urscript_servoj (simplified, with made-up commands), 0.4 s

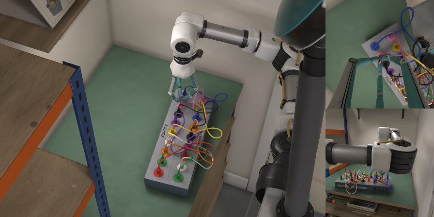R joints 78 80 -58 98 -92 103 70, 479 -450 103, 0 0 -100, -59 81 0, 3, tips 0 -7 199, 7 3 200, -7 5 199. Torso joints 248. Base. Camera 99 602 1486, 24 -56 -79, -92 -39 -1
servoj([1.3582, 1.3941, -1.0113, 1.7045, -1.6067, 1.7938, 1.2267])
rq_move(251)
set_thumb([0.000, -0.007, 0.199])
set_index([0.007, 0.003, 0.200])
set_middle([-0.007, 0.005, 0.199])
set_torso([0.248])
set_base([0.000, 0.000, 0.0000])

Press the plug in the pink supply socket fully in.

servoj([1.3212, 1.4004, -1.0278, 1.7035, -1.6150, 1.7441, 1.2192])
rq_move(255)
set_thumb([0.000, 0.002, 0.196])
set_index([-0.007, -0.004, 0.194])
set_middle([0.004, -0.002, 0.195])
